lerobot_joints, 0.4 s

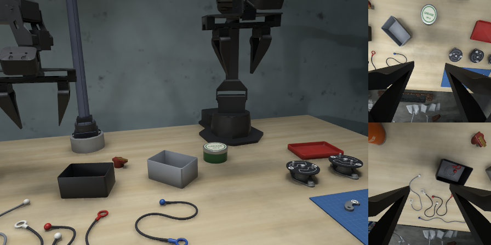R joints 62 23 69 -1 90 59, 279 -60 167, 1 -4 -100, -5 100 -4, 66. L joints 25 -6 91 -1 96 21, 356 336 253, -1 2 -100, 7 100 2, 51. Camera 838 69 299, -92 28 -28, 30 95 -3
{"right_j1.pos": 62.4, "right_j2.pos": 23.0, "right_j3.pos": 68.9, "right_j4.pos": -1.4, "right_j5.pos": 90.0, "right_j6.pos": 59.4, "right_grip.pos": 100, "left_j1.pos": 24.8, "left_j2.pos": -5.6, "left_j3.pos": 90.9, "left_j4.pos": -0.9, "left_j5.pos": 96.0, "left_j6.pos": 21.0, "left_grip.pos": 77}

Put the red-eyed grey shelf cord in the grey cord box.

{"right_j1.pos": 59.5, "right_j2.pos": 6.5, "right_j3.pos": 91.7, "right_j4.pos": -1.4, "right_j5.pos": 83.2, "right_j6.pos": 56.4, "right_grip.pos": 100, "left_j1.pos": 38.6, "left_j2.pos": -1.2, "left_j3.pos": 92.2, "left_j4.pos": -1.0, "left_j5.pos": 89.7, "left_j6.pos": 31.2, "left_grip.pos": 77}
